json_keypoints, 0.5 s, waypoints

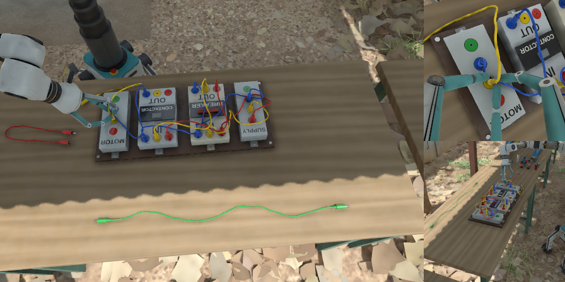R 659 -346 90, 12 44 -89, 99 -16 5, 16, tips 0 -16 199, 11 9 199, -9 10 198. Base. Camera 1236 -496 876, -30 32 -90, 76 65 -2
{"arm": {"points": [644.7, -398.3, 197.2, 641.0, -343.1, 89.2, 676.7, -349.0, 91.0], "thumb": [0.0, -16.3, 198.8], "index": [10.8, 9.1, 198.6], "middle": [-8.8, 9.5, 198.1]}, "base": [0.0, 0.0, 0.000]}

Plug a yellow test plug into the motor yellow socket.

{"arm": {"points": [660.4, -345.7, 215.5, 647.9, -341.8, 95.5, 673.6, -348.0, 95.5], "thumb": [0.0, -10.1, 197.0], "index": [4.4, 2.5, 195.9], "middle": [-4.7, 2.2, 195.9]}, "base": [-0.3, 0.0, 0.000]}
